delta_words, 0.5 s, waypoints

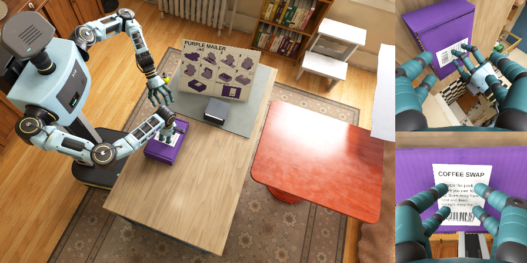R -88 1216 545, 0 100 0, -35 0 -94, 33, tips 19 -24 131, 19 25 131, -19 24 131, -19 -24 131. L -117 1117 683, 36 69 -62, 73 -63 -27, 74, tips 19 45 131, 19 -45 131, -19 -45 131, -19 45 131. Base. Camera 2094, 4 90 43, 100 -5 0

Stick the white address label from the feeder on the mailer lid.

R left 3 up 4 away 2 tipaway 0 close 1t500500500i500499500m500500499r500500500 L right 15 up 17 away 25 tipaway 0 open 1t500500500i500500500m500499500r500500500 B500500500
